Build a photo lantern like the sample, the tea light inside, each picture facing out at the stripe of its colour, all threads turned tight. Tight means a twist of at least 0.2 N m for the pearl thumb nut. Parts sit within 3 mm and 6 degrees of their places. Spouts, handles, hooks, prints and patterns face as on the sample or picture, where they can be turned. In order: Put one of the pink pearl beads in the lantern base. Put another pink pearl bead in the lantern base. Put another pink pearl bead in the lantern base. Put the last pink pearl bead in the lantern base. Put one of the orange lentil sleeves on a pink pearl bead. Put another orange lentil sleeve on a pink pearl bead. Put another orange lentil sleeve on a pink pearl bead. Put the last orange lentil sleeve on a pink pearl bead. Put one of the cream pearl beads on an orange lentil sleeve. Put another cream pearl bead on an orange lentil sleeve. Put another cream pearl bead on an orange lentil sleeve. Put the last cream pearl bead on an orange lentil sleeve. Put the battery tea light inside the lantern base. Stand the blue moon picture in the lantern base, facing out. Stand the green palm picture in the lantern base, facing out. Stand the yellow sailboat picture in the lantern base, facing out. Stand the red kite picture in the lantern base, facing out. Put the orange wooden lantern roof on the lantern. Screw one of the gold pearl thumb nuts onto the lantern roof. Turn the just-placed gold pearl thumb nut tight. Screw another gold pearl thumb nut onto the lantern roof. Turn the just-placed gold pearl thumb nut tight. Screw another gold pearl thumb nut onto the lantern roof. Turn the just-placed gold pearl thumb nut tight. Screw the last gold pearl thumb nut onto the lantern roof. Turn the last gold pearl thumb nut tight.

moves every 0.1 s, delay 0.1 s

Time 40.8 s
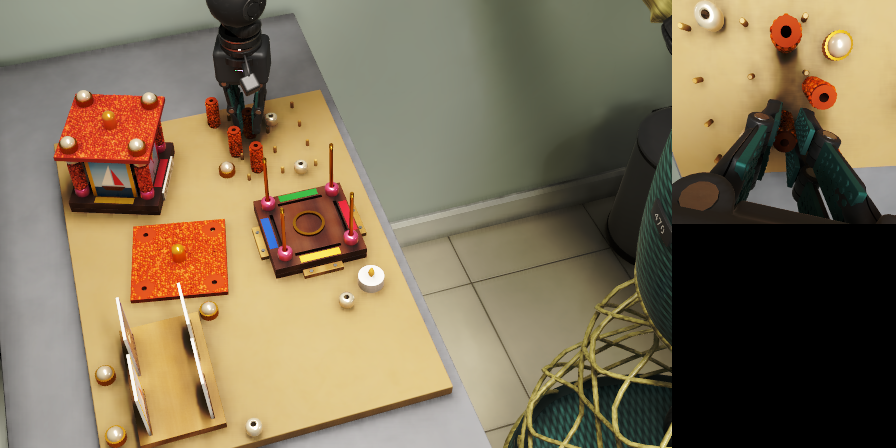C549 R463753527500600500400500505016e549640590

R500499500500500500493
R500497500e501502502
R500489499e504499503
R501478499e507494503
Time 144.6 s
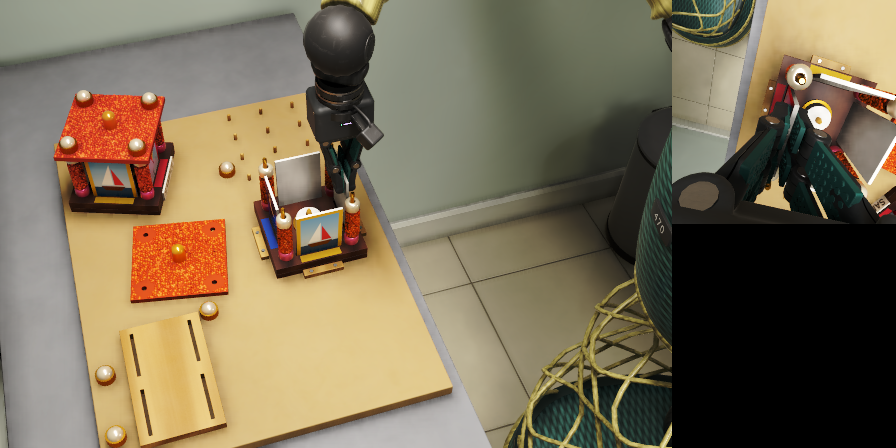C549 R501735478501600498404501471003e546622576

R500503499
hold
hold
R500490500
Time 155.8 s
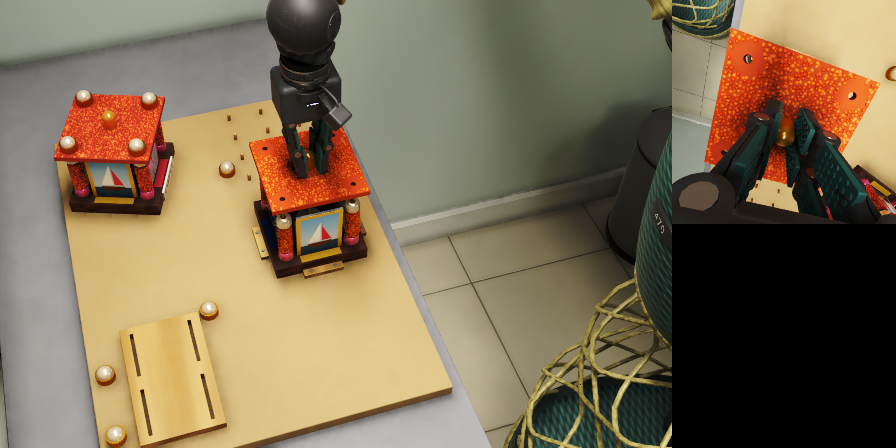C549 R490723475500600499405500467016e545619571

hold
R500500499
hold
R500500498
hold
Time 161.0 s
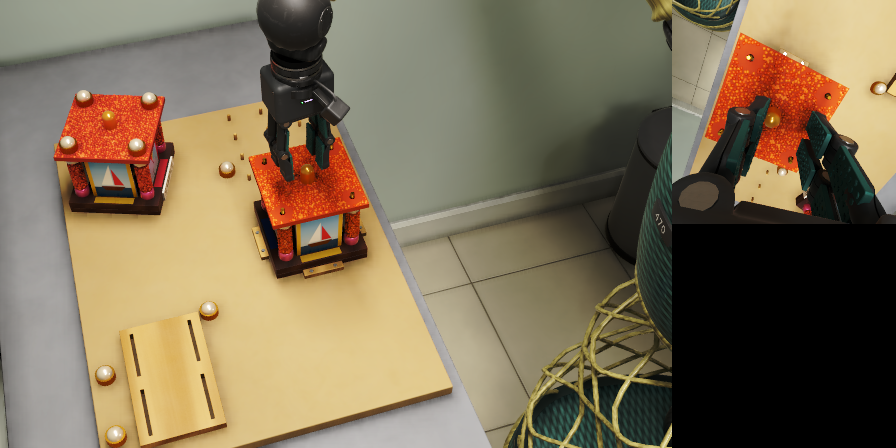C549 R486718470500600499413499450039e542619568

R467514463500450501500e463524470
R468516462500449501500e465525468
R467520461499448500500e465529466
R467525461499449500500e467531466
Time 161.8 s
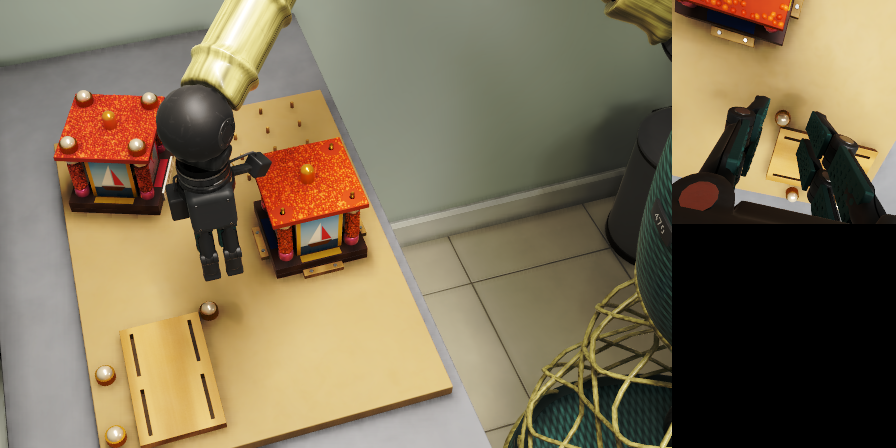C549 R460736440501600500534499406039e514642540

R499532500e494515498
R501518501500500501500e497509500
R501507500
hold
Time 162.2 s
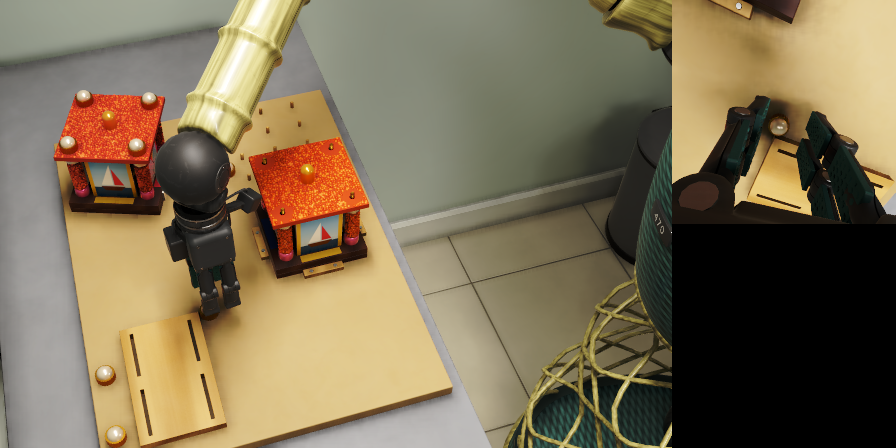C549 R459750438501600499540499409039e511650538

hold
R501500500
R500502500
R499509501
R499516502
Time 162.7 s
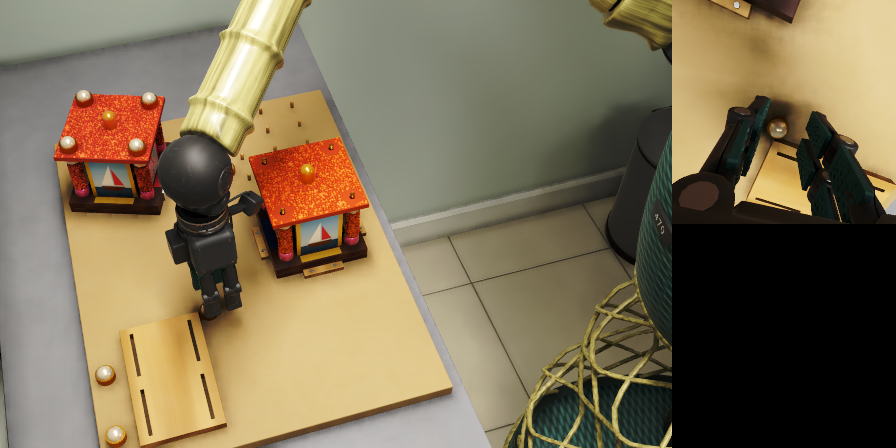C549 R459751438500600500540499409039e510650538

R499519502
R500517501
R501510500
hold
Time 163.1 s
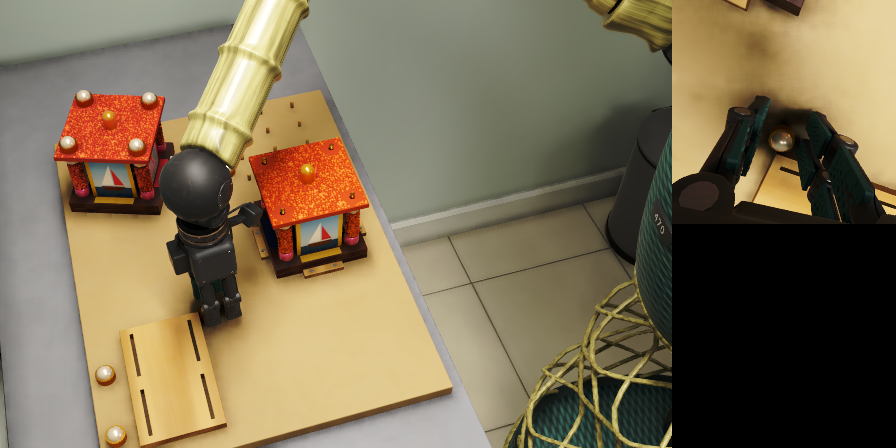C549 R458758439500600500540499408039e509653537

R500499499
hold
R500500499
hold
R500500500500500500480
hold
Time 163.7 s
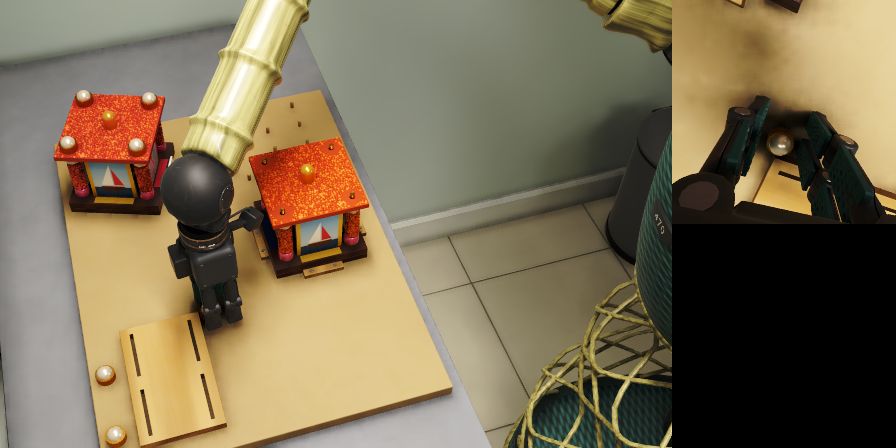C549 R458759439500600500540499408039e509653537

hold
hold
R501499499500500500494
R501499499500500500494
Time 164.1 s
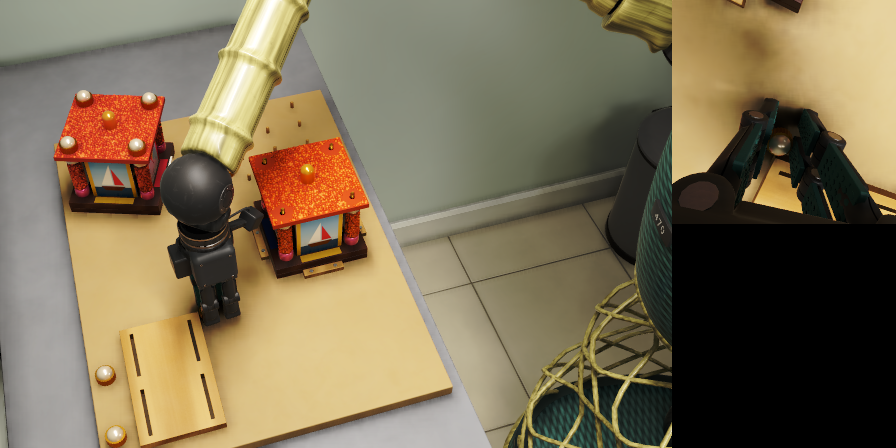C549 R458759439500600499540499408023e509653537

hold
R500497500
R500489500e502497504
R500476500e504491505
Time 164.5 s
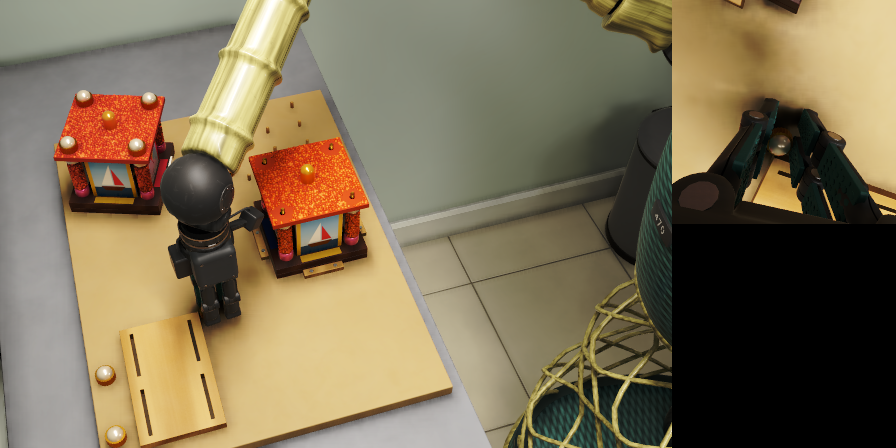C549 R458759439500600499540499408023e509653537

R500462500e507483505
R501450500e510477506
R507448503500498500500e513476511
R517454511500494500500e516478519
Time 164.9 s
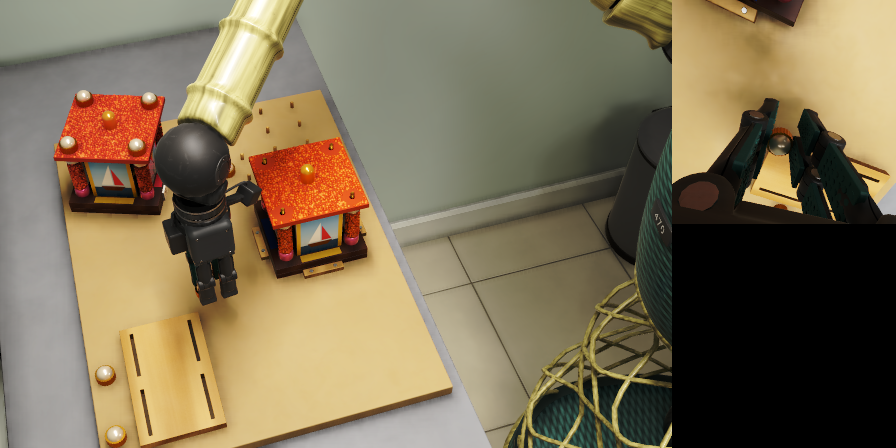C549 R459744439500600499540499408023e512647539

R529463519500490500500e520481530
R540470526500487500500e523485537
R548477530500485499500e526489542
R551481531501484499500e527493543
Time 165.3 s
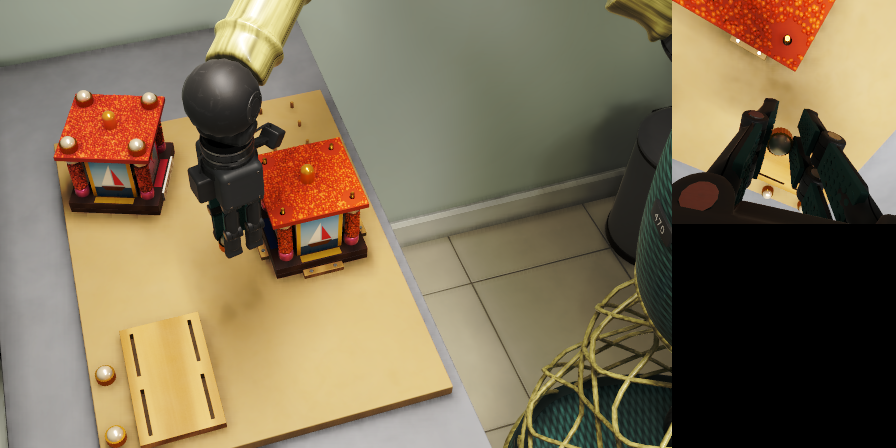C549 R470727446499600499552500415023e521638552

R551484532501484499500e528496543
R551485532501484499500e530498542
R549485530500484499500e530501540
R545486528500486499500e528503536
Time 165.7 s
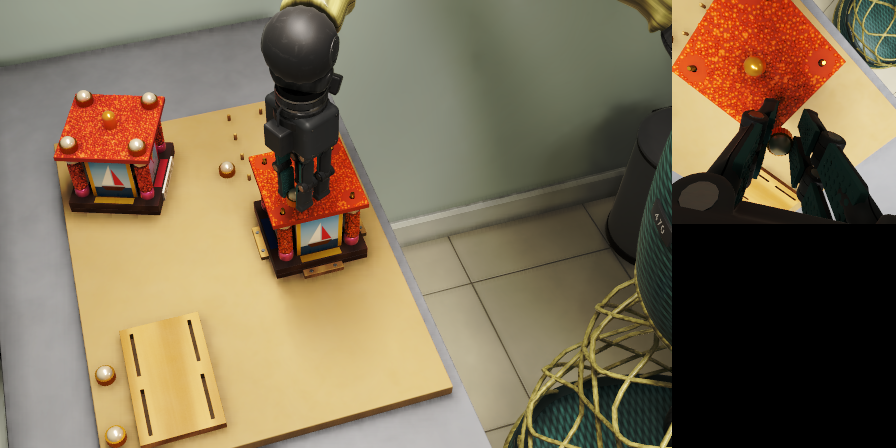C549 R492719460499600499571500429023e533636570

R534490522501489498500
R521495513501493498500
R509498505
R503500501
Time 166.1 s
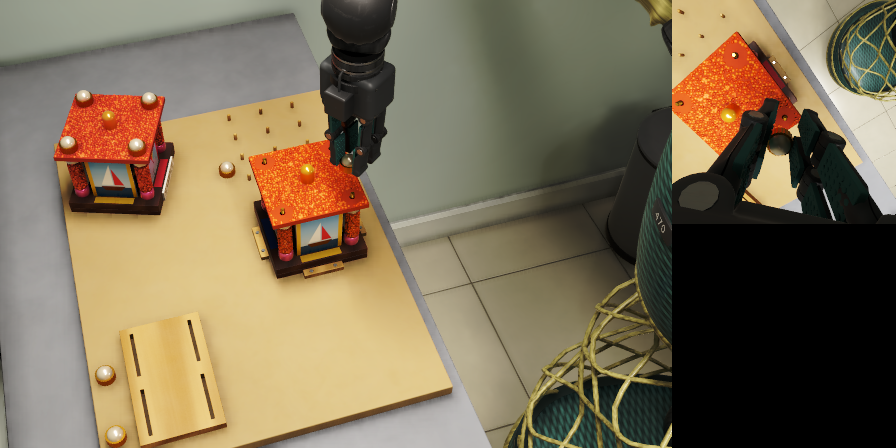C549 R507714470500600499582500442023e543636582

R501500500500500500500
hold
R500500500
R500508498
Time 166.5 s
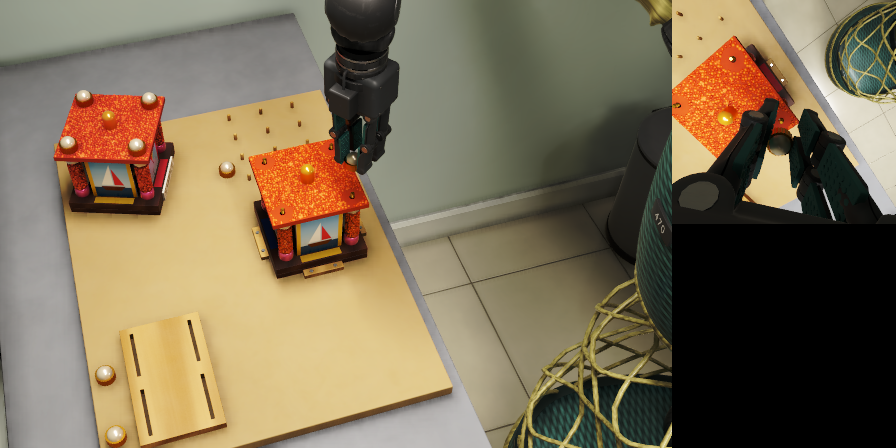C549 R507714470500600499582499443023e543636583

R500521496
R499528496
R499525498500499500500e492511498
R500519500
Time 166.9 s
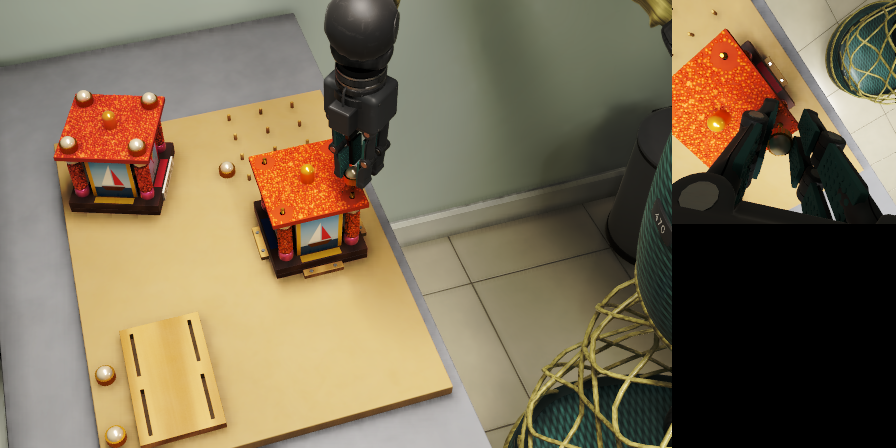C549 R507722469500600500582499443023e541638581

R501513500
R501508499
hold
hold
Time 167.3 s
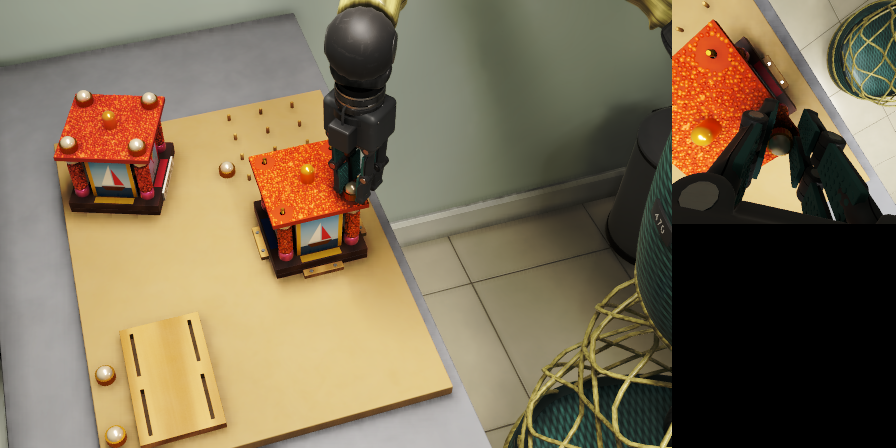C549 R507728469500600499582499443023e539641581

R500500500500500500511
hold
hold
R501500499
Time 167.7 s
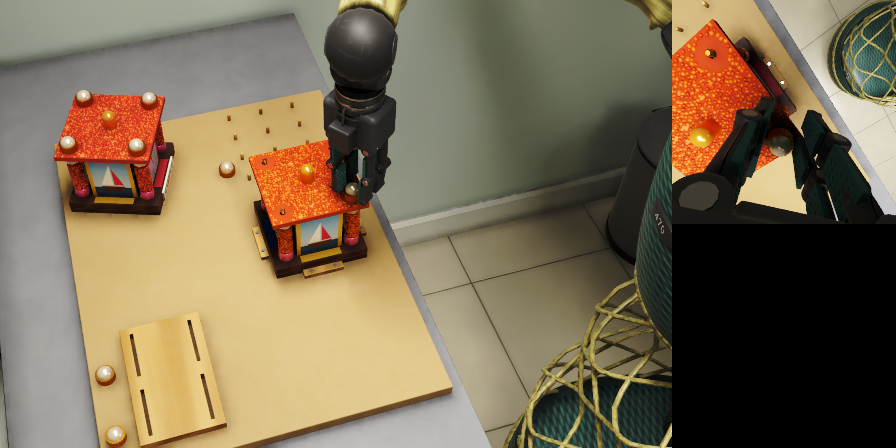C549 R507728469500600499582500443034e539641581

R500500498
R496499494
R493499491
R495500493
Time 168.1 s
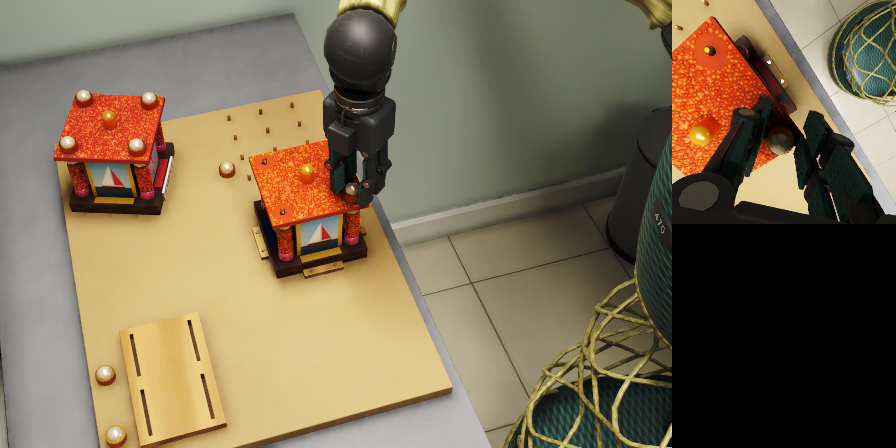C549 R507728468500600499582500443034e538641580

R498500497
hold
R500499499
R500500499500502500484
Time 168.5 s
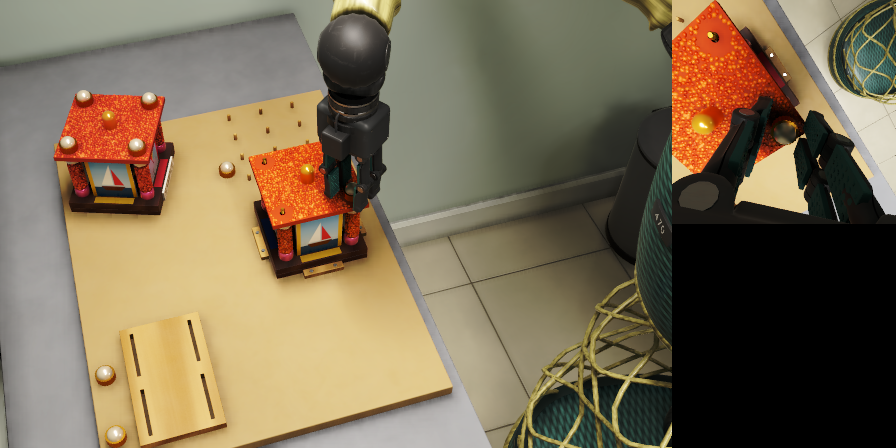C549 R505728466500600499582499443034e537640578

R500500499500512500500
R501500500500523500500e501497499
R500499500500537500493
R500499500500548500500e503490497
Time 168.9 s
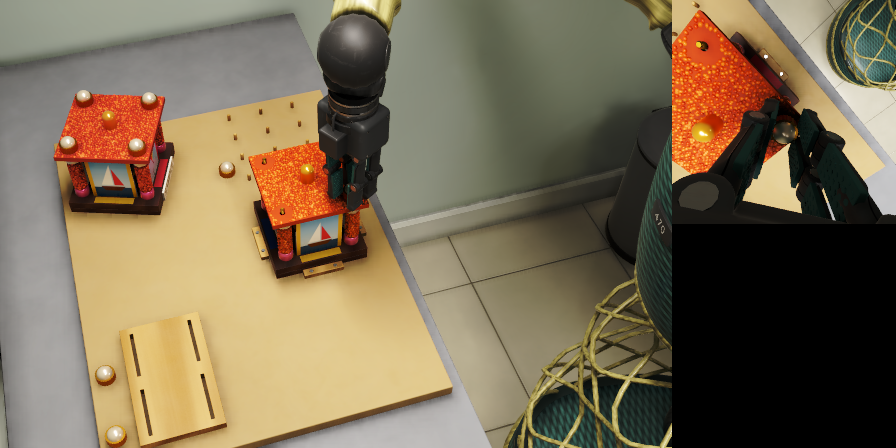C549 R505728466500600499571499430022e537639578

R500500500501552500500
R500499500501553500500e503487495
R500499500501554500500
R500499500500554500500e504486494
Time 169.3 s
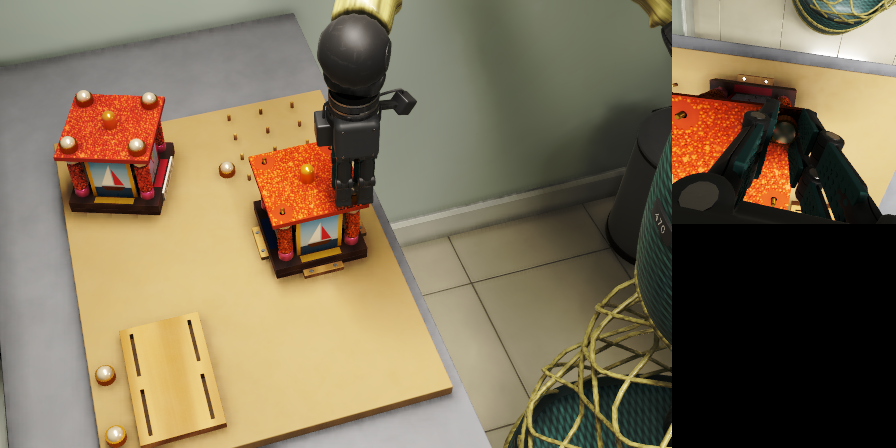C549 R505728466500600499504499400021e538634576

R500499500500553500500
R500499500501553500500e504485493
R500500500501554500500
R500500500500554500500e505483491
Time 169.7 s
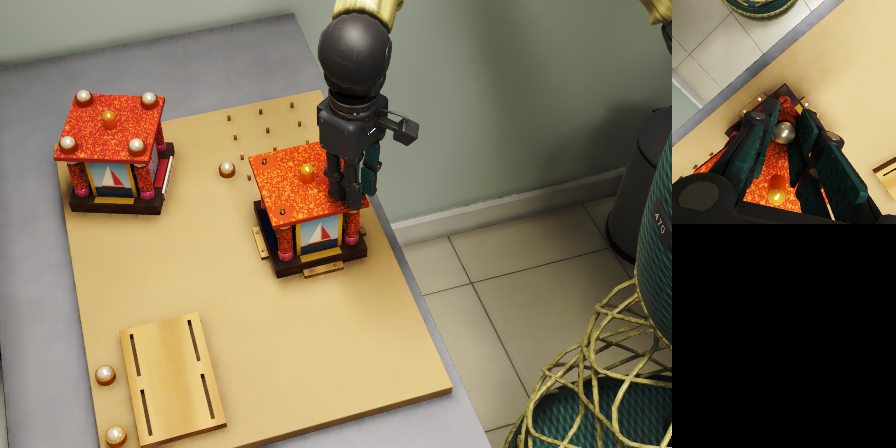C549 R505728466500600499431499427021e540628573

R500500500500553500500
R500500500501553499500e505481489
R500499500501553499500
R500499500501554500500e506480487
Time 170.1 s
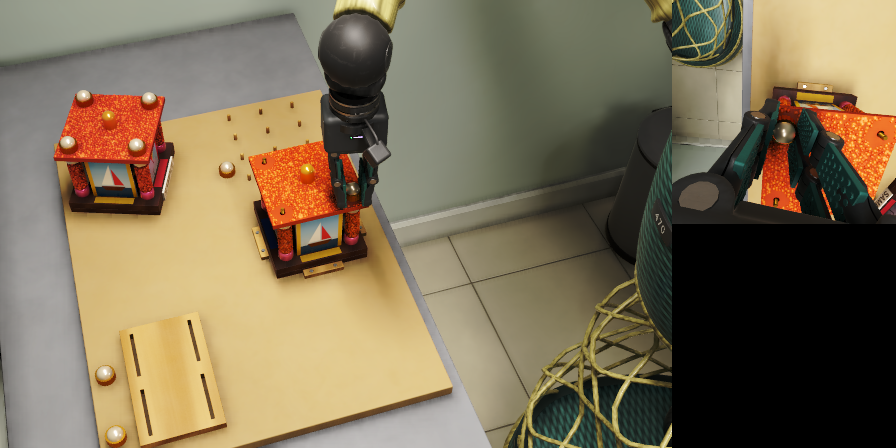C549 R505728466500600499400500498021e542620569

R500499500501553500500
R500499500500554500500e508478483
R500500500500555500500
R500499500501556500500e509474478
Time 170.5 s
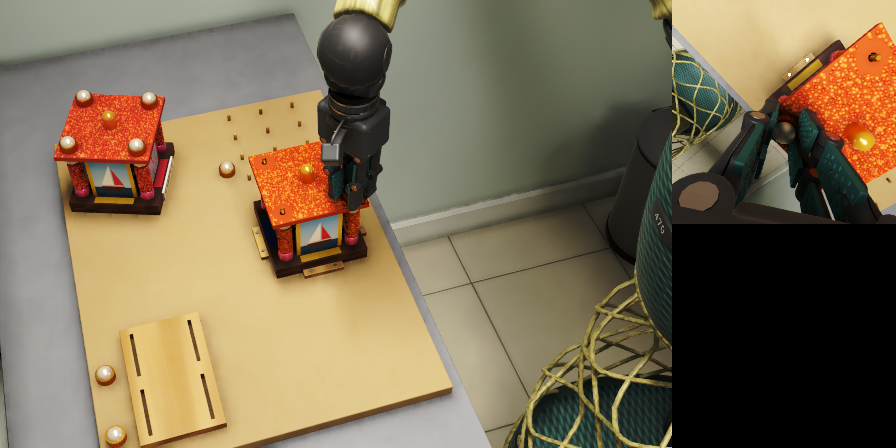C549 R505729466500600499429501571021e545611563

R500499500501556499500
R500499500500557499500e511473473
R500499500501557500500e513471469
R500500500501558500500e514470465
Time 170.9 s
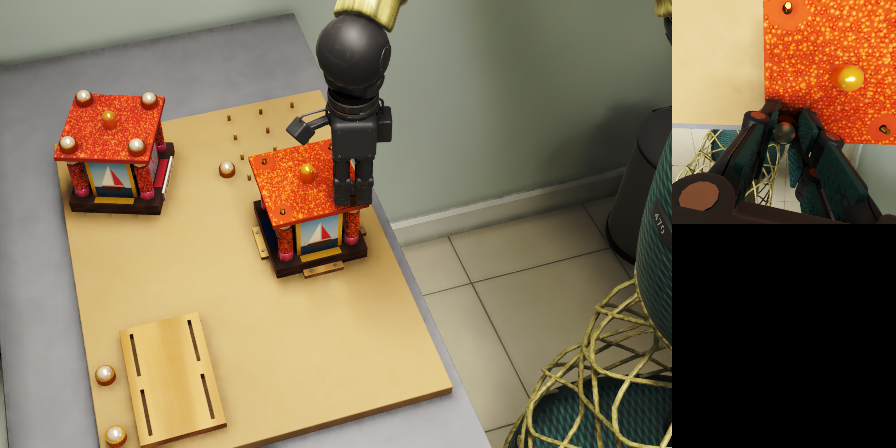C549 R505729466501600499506501600021e550600552

R500500500501559500500e515470461
R500500500501559500500
R500499500501559500500e516472453
R500499500501559500500
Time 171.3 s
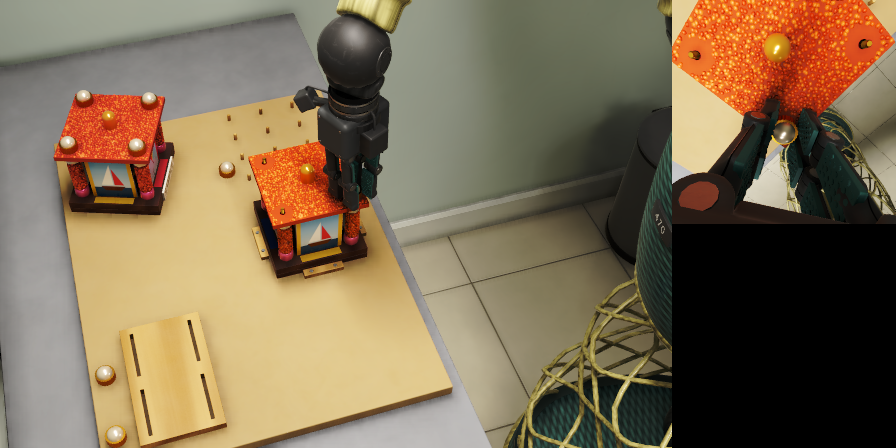C549 R505729466500600498580501560021e556587536

R500499501501558500500e516477450
R500499501501558500500
R500500500501559499500e515484448
R500500500501555499500e514489452
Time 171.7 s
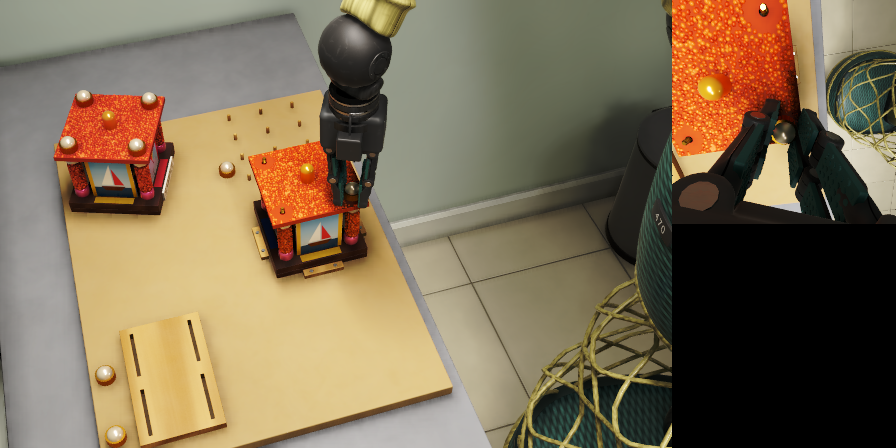C549 R505729466500600498597500476021e563577516

R500499501501548500500
R500499501501543500500e515492448
R500499500501531500500e513495450
R500500499501515500500
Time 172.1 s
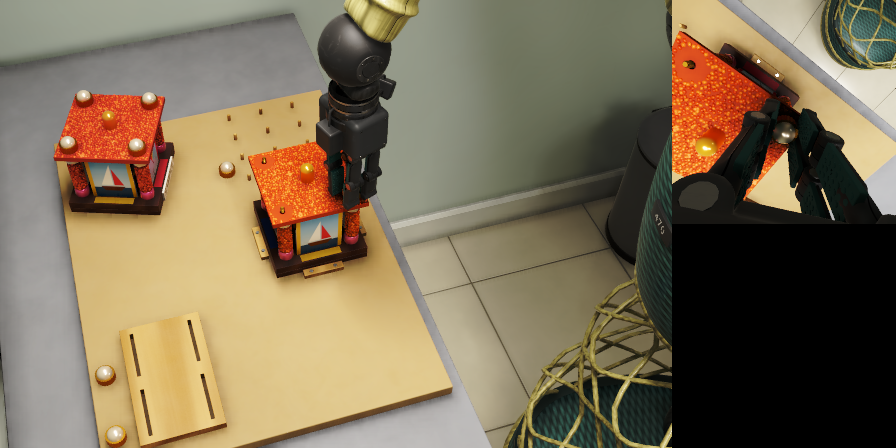C549 R505728466500600498555498416021e569573496

R500500500
hold
hold
hold
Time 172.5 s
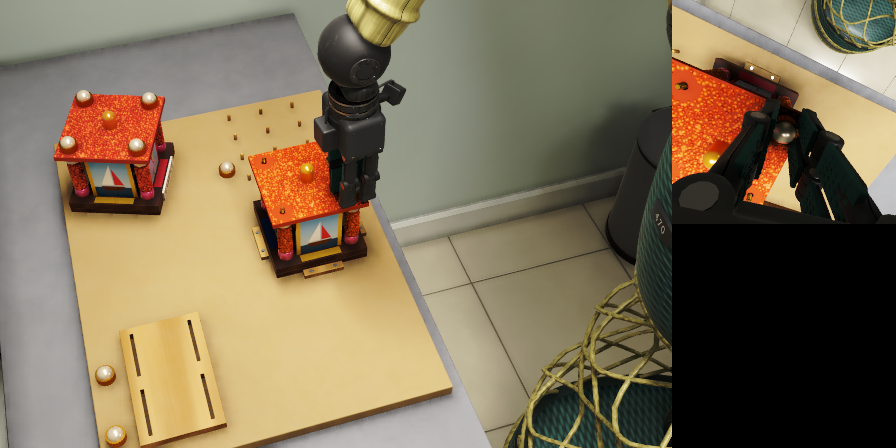C549 R505729466500600499543499410021e571573489

R500500500501488500510e501500495
R500499500500475500507e502500495
R500499500500463500500
R501500500500456500500
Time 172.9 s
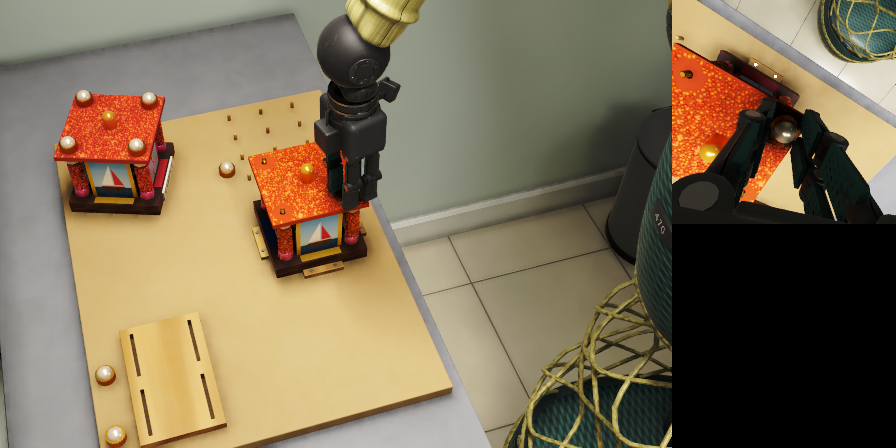C549 R505728466500600499558499419028e571573487

R500501500500451500500
R500501500500446500500
R500500499499443500500e486509549
R501499499499442500500e484512554
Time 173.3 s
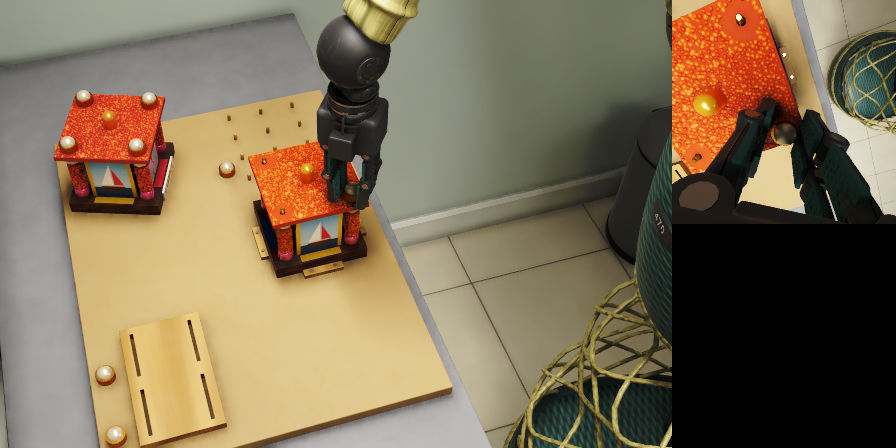C549 R505729466500600500597500478028e567574500

R500500501499442500500
R500501500500441500500e484519551
R500500498500442500500
R501500499500442500500e484525549
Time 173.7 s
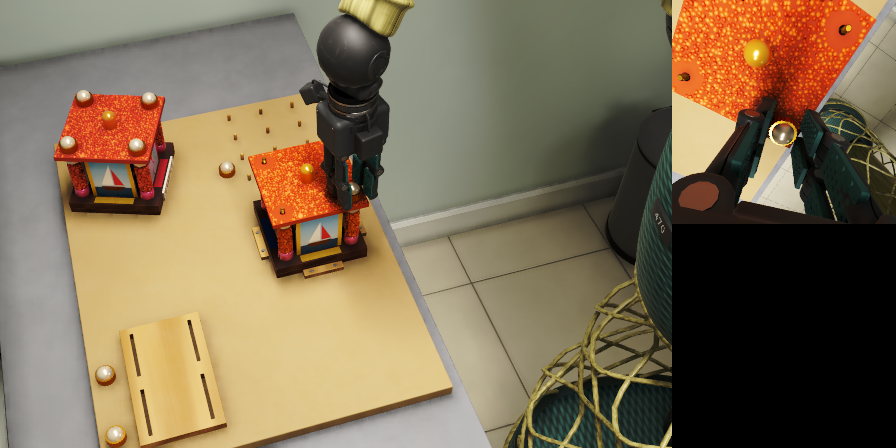C549 R505729466500600499579500561028e560580523

R500500500499442500500
R500500501499442500500e484529545
R500500500500442500500
R501500499500442500500e486530536
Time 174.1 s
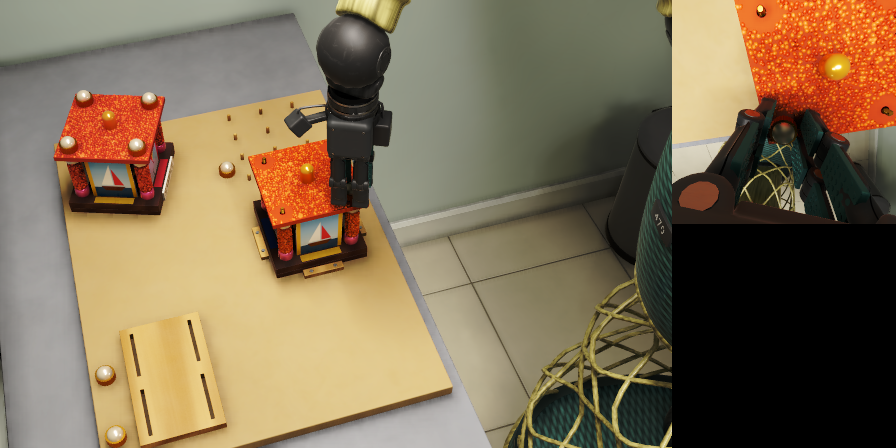C549 R505728466500600499504501600028e553592543

R501500498499442500500
R500500500499443500500e488530530
R500500500500444500500
R500500499500444500500e490526521
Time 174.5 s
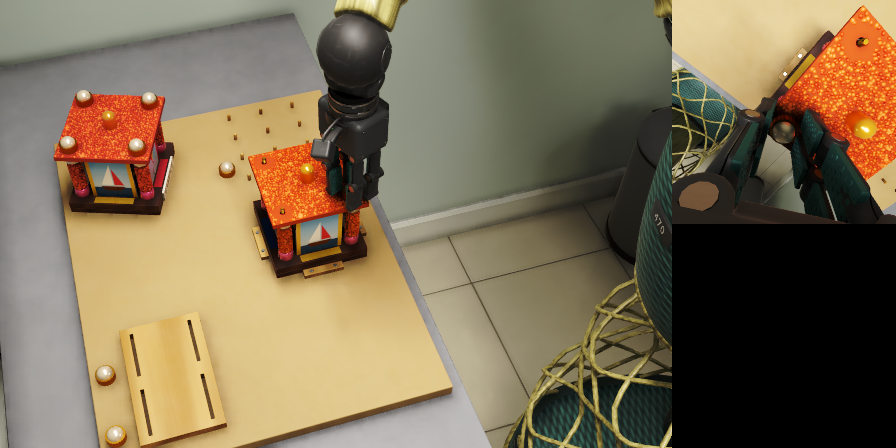C549 R505728466500600499426501568028e548605557

R500500498500445500500
R501501499499446500500e491525517
R501500500499446500500
R500500500500447500500e493522515
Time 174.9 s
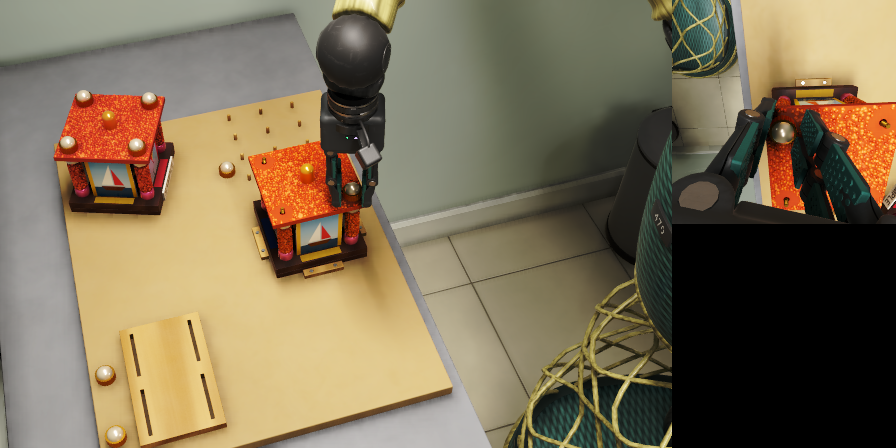C549 R505728466500600499400500492028e544615565

R500500499500447501500
R500500499499447500500e494519511
R501500500499447500500
R500500500500446500500e495518509
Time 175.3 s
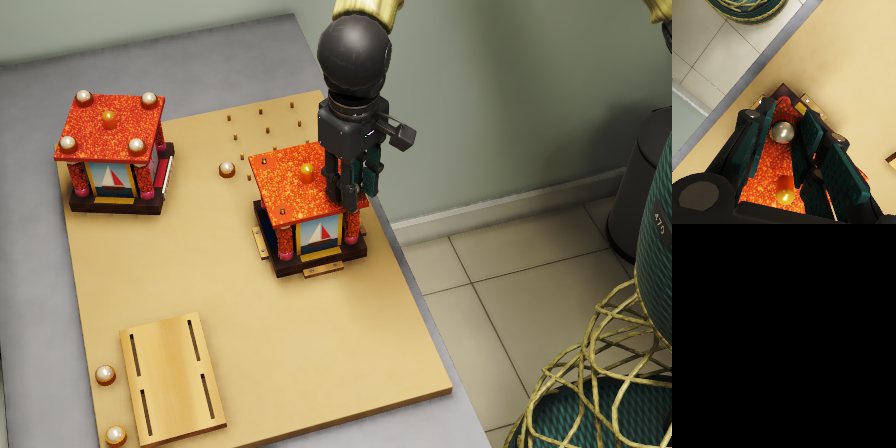C549 R505728466500600499436500423028e541624571

R500500499500446501500
R500500499500447500500e496516509
R501500500500447500500
R500500499499447500500e496516507
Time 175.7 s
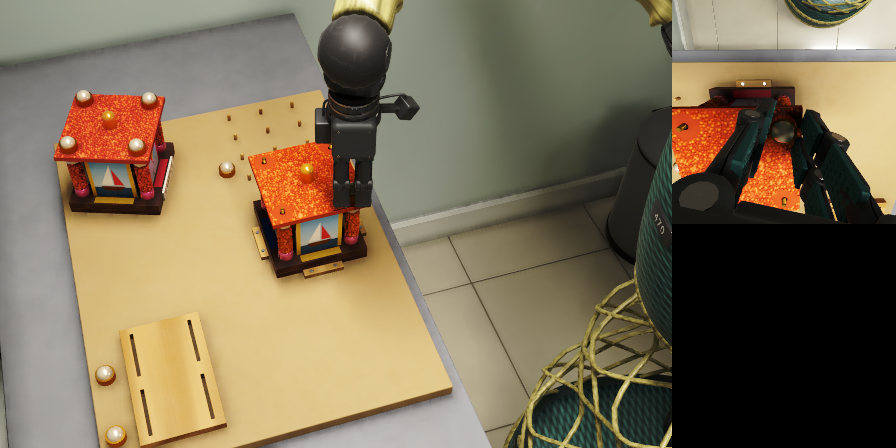C549 R505728466500600500511500401028e539631574

R500500499500447500500
R500500500500452500500e497513505
R500500499500470500500
hold
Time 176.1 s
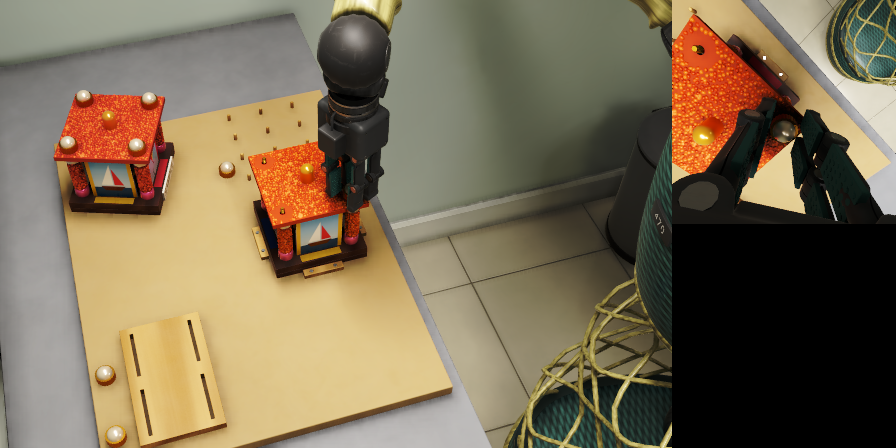C549 R505728466500600500577500436028e538637577

hold
hold
R501499500
hold
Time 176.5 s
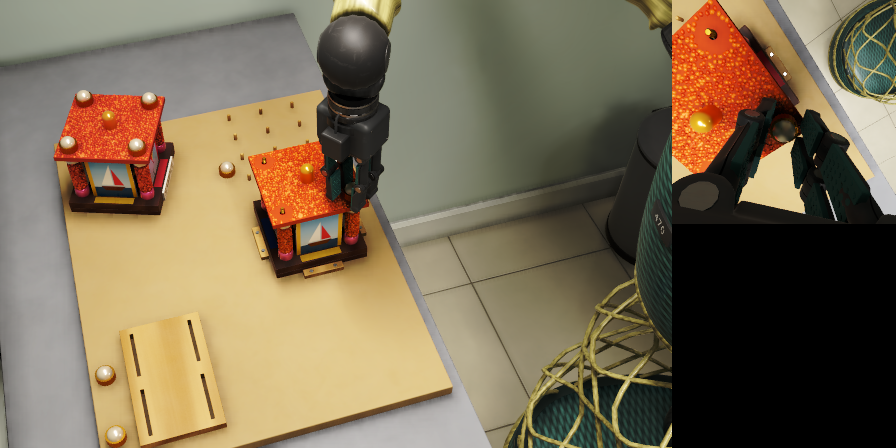C549 R505729466500600500582500443028e537638577

R501499500
R501499500
hold
hold
R500499500500502500490
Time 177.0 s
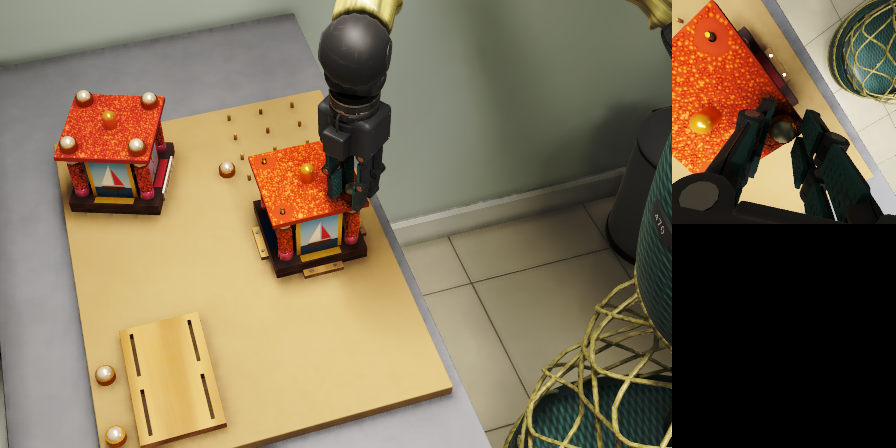C549 R505728466500600500582500443028e538637577

R500499500500511500500
R500500500500523500500
R501500500500537500494e502492497
R501500500500548500500
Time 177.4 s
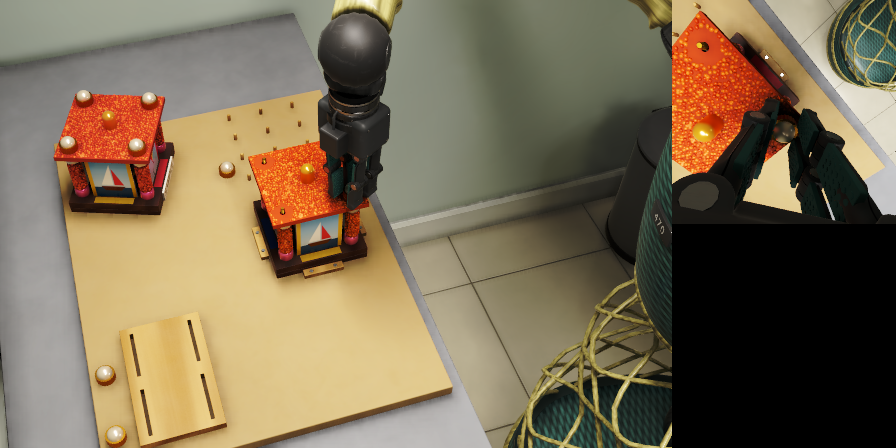C549 R505728466500600499571499430021e538636577

R501500500500552500500e503487494
R501500500501553499500
R501500500501554499500e504485494
R501500500500554500500
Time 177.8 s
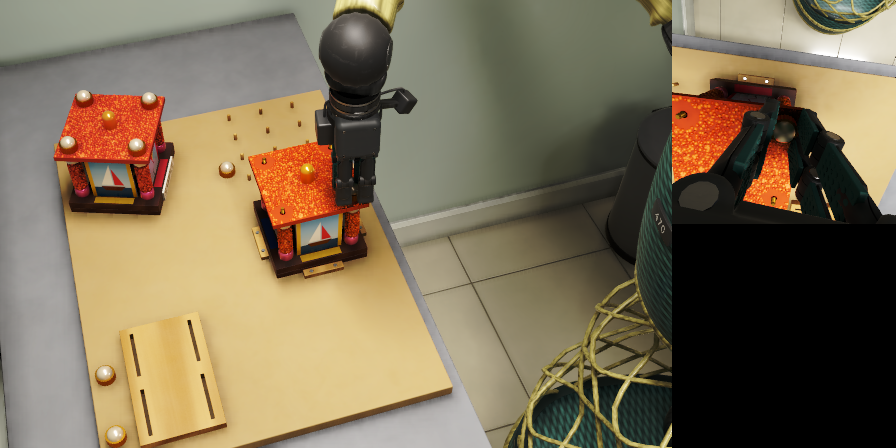C549 R505728466500600499505499400021e539630575

R501500501501553500500e505484492
R501500500501553499500
R501500500501553499500e504482489
R501500501501553499500
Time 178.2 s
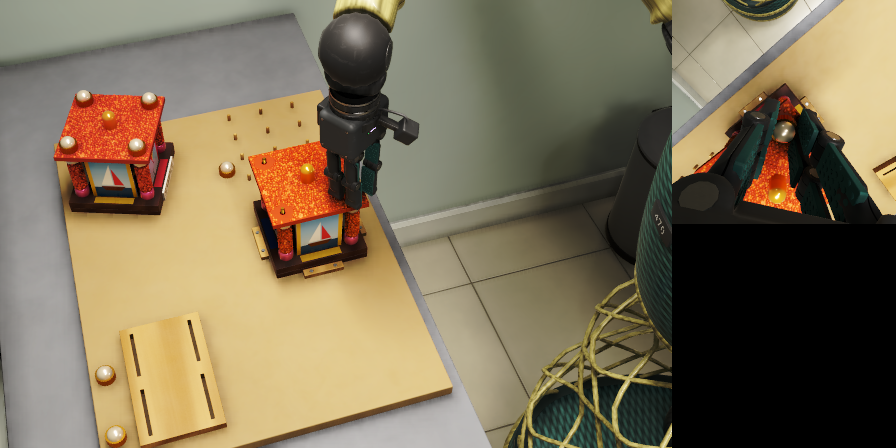C549 R505728466500600499431499427021e542623571

R501500501501553499500e506480488
R501500501501554500500
R501500501501554500500e507478484
R501500501501555499500
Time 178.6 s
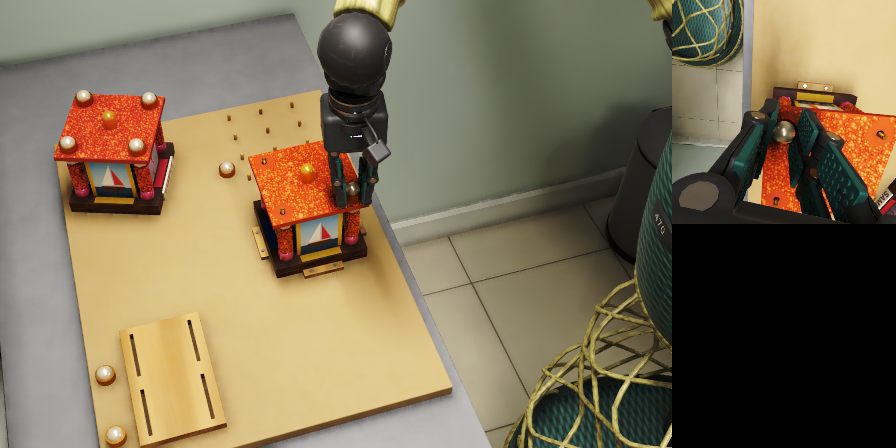C549 R505728466500600499400500498021e544615566

R501500501501555499500e508475480
R501500501501555499500
R501500501501556500500e511473474
R501500501501557500500
